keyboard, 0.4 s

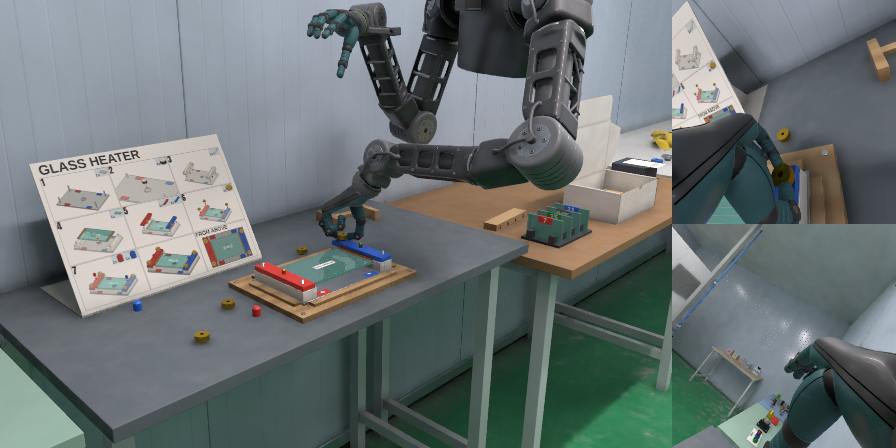R -8 97 1416, -32 70 -64, -30 -71 -63, 96, tips 15 -12 123, 21 106 124, 4 106 125, -13 107 122. L 12 498 1392, 1 100 -1, 93 -1 -36, 9, tips 18 -30 106, 18 -64 107, 6 -44 65, -10 -41 58. Base. Camera 546, 0 31 95, 100 0 0

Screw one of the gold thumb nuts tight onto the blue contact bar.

L> a1 w1 i1 e34 x9 thumb -1 3 2 index -1 -2 2 middle 0 -1 -2 ring 0 -1 -1
